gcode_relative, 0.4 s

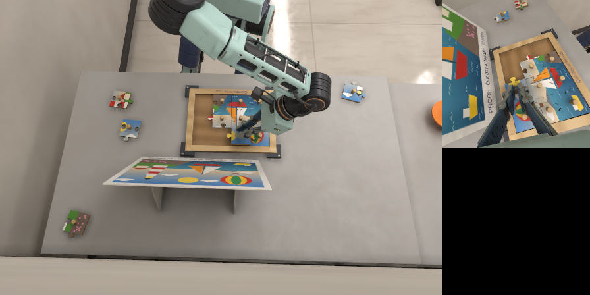R 417 239 56, 18 -51 -84, -95 -32 -1, 10. Base. Camera 775 331 895, -32 -15 -94, -39 92 -1

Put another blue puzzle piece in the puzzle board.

G91 G1 X0.3 Y-0.6 Z-4.6 A0.0 B0.0 C0.0 S0.0
